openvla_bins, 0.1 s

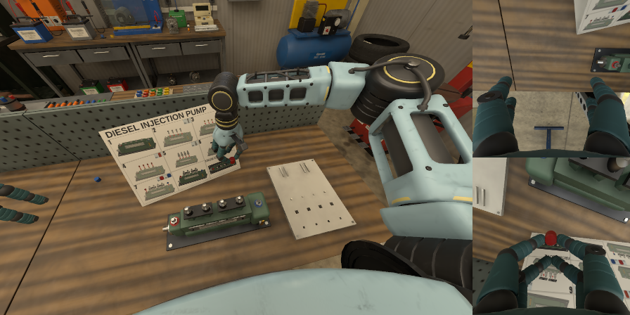R -24 -9 527, 0 62 79, -84 42 -33, 14, tips 19 -16 131, 19 15 131, -19 7 128, -19 -7 128. L -445 107 286, 0 62 78, 98 -17 14, 112, tips 19 66 131, 19 -66 131, -19 -66 131, -19 66 131. Base. Head -13 52. Camera 597, 0 -62 -78

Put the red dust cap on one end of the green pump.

114 138 120 128 121 119 0 128 128 128 128 128 128 128 128 128 128 128 128 128 128 128 128 128 128 255 128 128 128 128 128 128 128 128 128 128 128 128 128 128 128 128 128
